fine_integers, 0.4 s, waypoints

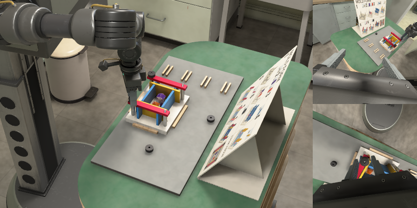R 391 -142 104, 0 0 -100, -47 88 0, 38. L 510 370 295, 43 -68 -59, -85 -53 0, 110. Base. Camera 821 -1314 1246, -21 70 -68, 96 28 -1
39104,-14150,10425,7616,-30475,42,3751,51049,37021,29459,21599,-11923,10993,11000,0,0,0

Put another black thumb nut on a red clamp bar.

39944,-15221,13235,10612,-29573,41,3751,51036,37035,29460,21599,-11925,10995,11000,14,0,0
